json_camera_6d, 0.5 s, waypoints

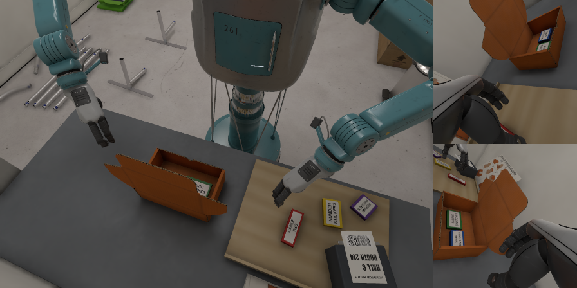R -292 -30 660, 7 60 80, 41 71 -57, 40, tips 15 19 124, 21 74 125, 4 74 125. L 194 124 653, 3 53 85, 83 -48 27, 62, tips 15 -8 125, 21 -85 125, 4 -85 125. Base. Camera 1499, -3 -53 -85
{"right": {"position": [-0.292, -0.030, 0.660], "rotation": [0.910, -0.365, 0.196, 0.408, 0.710, -0.573], "gripper": 0.040, "thumb": [0.015, 0.019, 0.124], "index": [0.021, 0.074, 0.125], "middle": [0.004, 0.074, 0.125]}, "left": {"position": [0.194, 0.124, 0.653], "rotation": [-0.553, -0.698, 0.455, 0.833, -0.482, 0.273], "gripper": 0.062, "thumb": [0.015, -0.008, 0.125], "index": [0.021, -0.085, 0.125], "middle": [0.004, -0.085, 0.125]}, "base": [0.000, 0.000, 0.000]}

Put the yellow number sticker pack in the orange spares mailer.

{"right": {"position": [-0.292, -0.030, 0.660], "rotation": [0.910, -0.364, 0.197, 0.408, 0.711, -0.573], "gripper": 0.040, "thumb": [0.015, 0.019, 0.124], "index": [0.021, 0.074, 0.125], "middle": [0.004, 0.075, 0.125]}, "left": {"position": [0.294, 0.143, 0.642], "rotation": [-0.018, -0.849, 0.528, 0.999, -0.033, -0.020], "gripper": 0.062, "thumb": [0.015, -0.007, 0.125], "index": [0.021, -0.085, 0.125], "middle": [0.004, -0.085, 0.125]}, "base": [0.000, 0.000, 0.000]}
